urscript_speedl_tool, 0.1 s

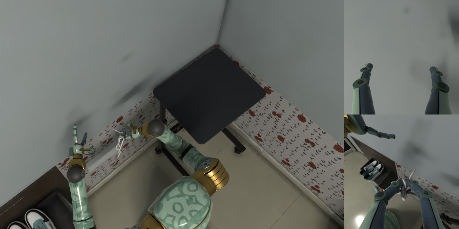R -158 1259 572, -81 57 10, 12 -1 99, 0, tips 0 -2 98, 0 8 99. L -317 1214 562, -1 -10 99, 23 97 10, 83, tips 0 50 96, 0 -49 97. Camera 2291, 3 88 47, 100 -4 0

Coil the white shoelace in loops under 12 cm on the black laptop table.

speedl(in_tool([0.000, 0.000, 0.000, 0.00, 0.00, 0.00]), a=5) # right
rq_move(255) # right
set_thumb([0.000, 0.000, 0.000]) # right
set_index([0.000, 0.000, 0.000]) # right
speedl(in_tool([-0.014, 0.256, -0.037, -1.18, 0.43, -1.76]), a=5) # left
rq_move(0) # left
set_thumb([0.000, 0.000, 0.000]) # left
set_index([0.000, 0.000, 0.000]) # left
